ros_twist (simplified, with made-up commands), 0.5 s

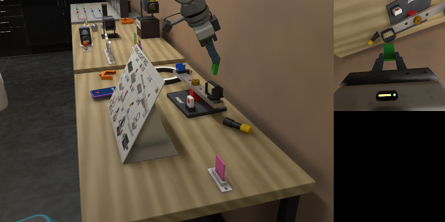R 727 -225 943, 45 1 -89, 38 90 20, 32. Base. Camera 150 -961 1220, 44 78 -44, 87 -50 -2

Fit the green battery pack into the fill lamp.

twist: {linear: {x: 0.038, y: 0.030, z: -0.048}, angular: {x: -0.40, y: -0.07, z: 0.39}}
gripper: {position: 0.000}
cmd_vel: {linear: {x: 0.000, y: 0.000}, angular: {z: 0.000}}
